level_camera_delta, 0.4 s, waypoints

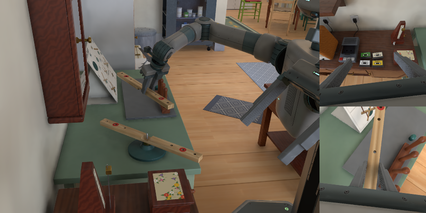R -53 617 1381, -27 88 39, 82 0 57, 34. L 217 335 527, -66 73 -17, -28 -2 96, 128. Base. Camera 743, 1 46 89, 100 -1 0

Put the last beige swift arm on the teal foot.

R558476405500441500467 L500500500500500500500 B500500500
